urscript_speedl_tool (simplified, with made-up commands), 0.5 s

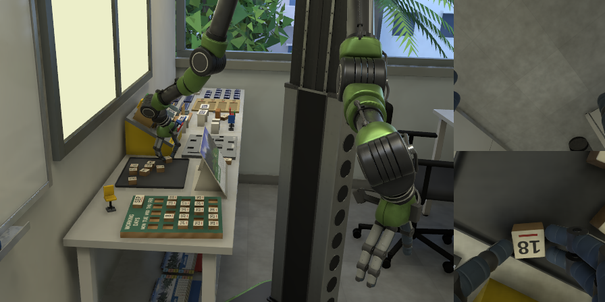R -231 688 1880, 0 100 0, -80 0 -60, 30, tips 0 -24 145, 12 23 146, -12 22 146. L 318 486 776, 0 100 0, 74 0 67, 126, tips 0 75 145, 12 -74 147, -12 -74 147. Base. Camera 720, 1 33 94, 100 -3 0

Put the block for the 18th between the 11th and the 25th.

right: speedl(in_tool([0.000, 0.002, -0.037, 0.00, 0.00, 0.00]), a=5)
right: rq_move(234)
right: set_thumb([0.000, 0.020, -0.007])
right: set_index([0.000, -0.014, -0.003])
right: set_middle([0.000, -0.014, -0.005])
left: speedl(in_tool([0.000, 0.000, 0.000, 0.00, 0.00, 0.00]), a=5)
left: rq_move(0)
left: set_thumb([0.000, 0.000, 0.000])
left: set_index([0.000, 0.000, 0.000])
left: set_middle([0.000, 0.000, 0.000])
set_base([0.000, 0.000, 0.000])
